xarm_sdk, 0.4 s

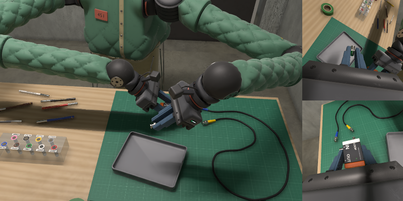R 541 366 57, -13 76 -64, 99 17 0, 49. L 703 365 157, 17 -67 -72, -89 -42 17, 13. Camera 1205 495 725, -70 -21 -68, -28 96 0
right.set_servo_cartesian([540.5, 366.1, 56.5, -179.6, -50.5, 99.5])
right.set_gripper_position(382)
left.set_servo_cartesian([702.8, 365.1, 157.1, 166.4, -42.3, -55.7])
left.set_gripper_position(97)

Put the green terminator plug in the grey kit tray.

right.set_servo_cartesian([533.0, 370.6, 28.1, -179.4, -50.3, 98.7])
right.set_gripper_position(305)
left.set_servo_cartesian([703.4, 365.0, 157.0, 166.4, -42.3, -55.7])
left.set_gripper_position(0)
